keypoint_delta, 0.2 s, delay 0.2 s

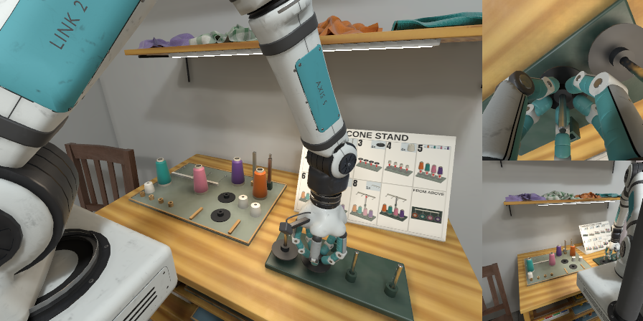R 166 426 384, 0 100 0, 46 0 89, 25, tips 0 -20 147, 19 -6 147, 13 17 147, -12 17 147, -20 -7 147. Base. Camera 490, -1 42 91, 100 3 0

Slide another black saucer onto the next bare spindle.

R499452501493500485508500515t500491500i509497500m505507500r495507500l493498500 B500500500
